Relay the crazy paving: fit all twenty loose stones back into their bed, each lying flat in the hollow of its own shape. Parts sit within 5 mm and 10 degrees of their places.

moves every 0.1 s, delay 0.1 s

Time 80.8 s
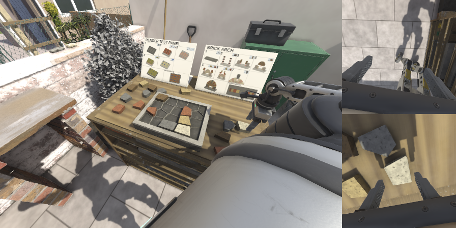C547 R597614337501600500542500591065e619535273 L378537227500600500555500584110e392514164 E463547

R500512500e499504504
R500506500
R500502500500500500460
R500500500500500500460
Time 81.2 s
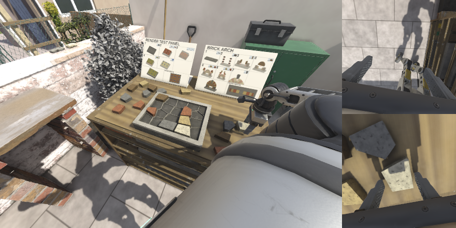C547 R597617337500600500542500591065e618536273 L378537227500600500555500584110e392514164 E463547

R500500500500500500460
R500500500500500500490
R500499500500500500490
R500493500500500500490
R499485501
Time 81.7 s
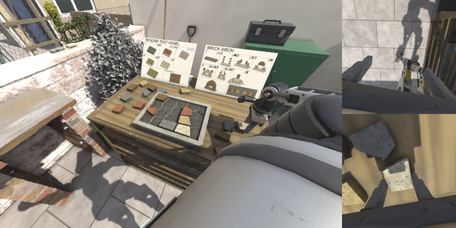C547 R597616337500600500542500591051e618536273 L378537227500600500555500584110e392514163 E463547

R495475502500496500500
R490466504500491500500e500496500
R480462508500482500500e499497508
R470464513500473500500e498496519
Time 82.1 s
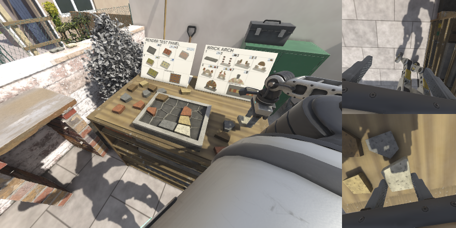C547 R592603339500600500527500596051e618534274 L378537227500600500555500584110e392514164 E463547

R463474516500467500500e496498528
R459484517499464500500
R458492519500463500500
R458498518500462500500
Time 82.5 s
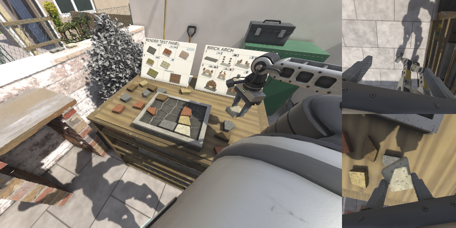C547 R576595345501600500481500598051e617533284 L378537227500600500555500584110e392514164 E463547

R458500518500462500500
R459500518500463500500
R459500519500463501500
R458500518500462501500
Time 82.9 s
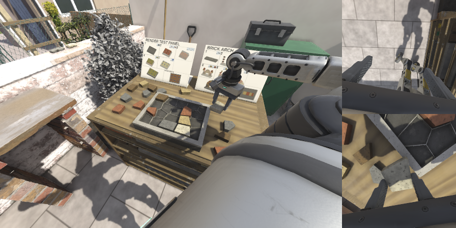C547 R558595353501600500430501571051e610531302 L378537227500600500555500584110e392514163 E463547

R458500518500462500500
R458500518500463500500
R459501518500463500500
R459503518500462500500e468498530
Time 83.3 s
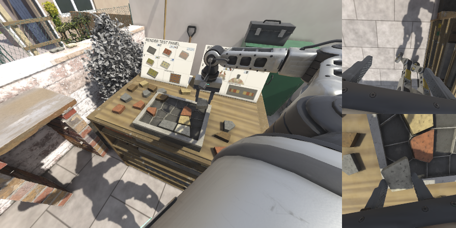C547 R537595362501600499401501514051e594530321 L378537227500600500555500584110e392514163 E463547

R459504518500462500500e466497528
R458504518501462501500e463498526
R458504518500462501500e462500523
R459504518500463500500e460501520
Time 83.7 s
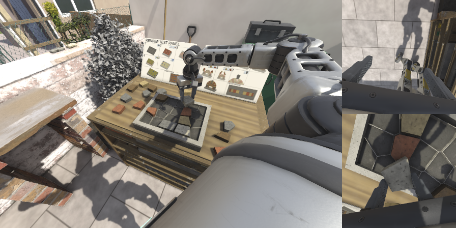C547 R518598370501600500410501456051e578529333 L378538227500600500555500584110e392514163 E463547

R460504518500464500500e460501517
R464504516500467500500
R473502512500475501500
R482501507501483501500
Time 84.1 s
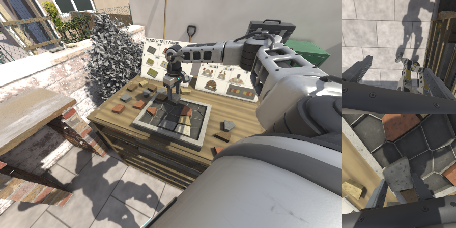C547 R504599377501600499438500422051e564530338 L378537227500600500555500584110e392514164 E463547

R492500504501491500500
R498500501
hold
hold
R501503501
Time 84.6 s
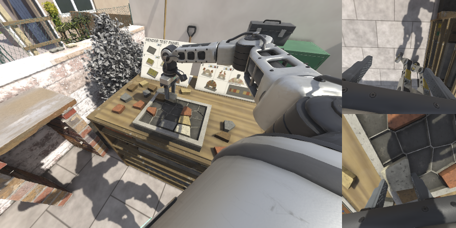C547 R500599378501600500447501415051e559530339 L378537227500600500555500584110e392514164 E463547

R501508502
R501511501
R500511500
R500510500
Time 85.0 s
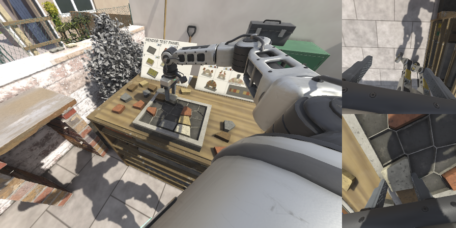C547 R501603379501600500447501415051e559532339 L378537227500600500555500584110e392514164 E463547

R500508500
R500505500
R500503500
hold
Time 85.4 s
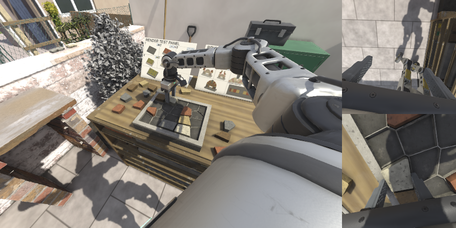C547 R501607379501600500447501415051e558533339 L378537227500600500555500584110e392514164 E463547

hold
R500500499
hold
R500500500500500500510
hold
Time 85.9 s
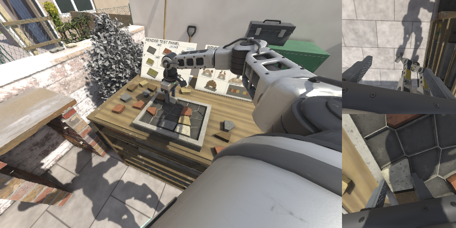C547 R501607378501600500447501415051e558533339 L378537227500600500555500584110e392514164 E463547

hold
hold
R500499500
R502493498
R505484495500499500500
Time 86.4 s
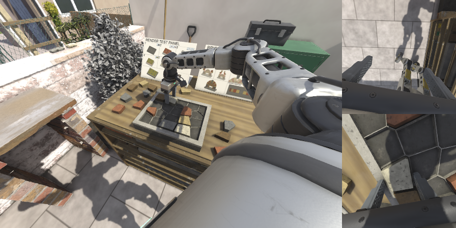C547 R501606378501600500447501415061e559533339 L378537227500600500555500584110e392514164 E463547

R515471486500497500500
R527460475500496500500
R537455465499495500500
R543454459499494500500
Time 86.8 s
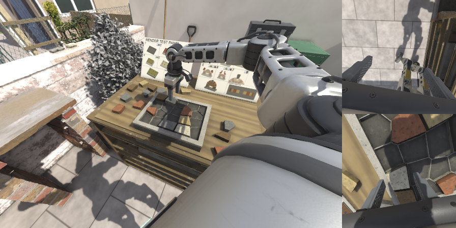C547 R509592370500600501451501413061e575527334 L378537227500600500555500584110e392514164 E463547

R544459458499494500500
R542468461499494500500
R532481470499495500500
R521492480499497500500
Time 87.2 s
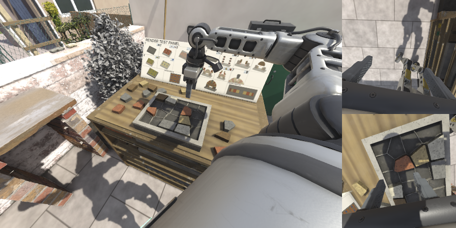C547 R526577355500600501458500409061e591527324 L378537227500600500555500584110e392514164 E463547

R510498489
hold
hold
hold
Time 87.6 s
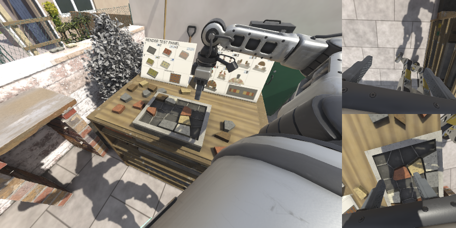C547 R532575349499600500461500408061e597528319 L378537227500600500555500584110e392514164 E463547

B500500503
B500500513
B500500528
B500500542
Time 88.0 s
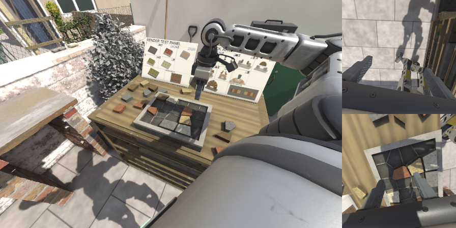C547 R531575349500600500461500408061e595528321 L378537227500600500555500584110e393514162 E463547

R499500500 L500500499 B500500553
L500500499 B500500561
L500500499 B500500567
B500500571
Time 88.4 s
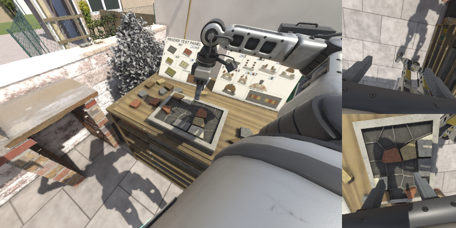C547 R531575349500600500461499408061e594528322 L378537226500600500555500584110e394514160 E463547

B500500571
B500500568
L500500500 B500500561
B500500553
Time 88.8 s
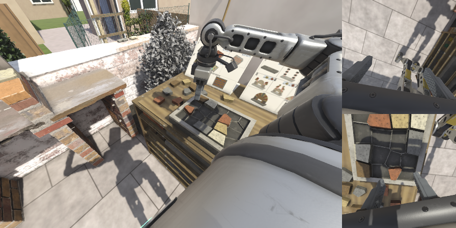C547 R531575349500600500461500408061e596528320 L378537226500600500555500584110e392515163 E463547

B500500542
B500500529
L500500501 B500500514
R501500500 L500500502 B504500503
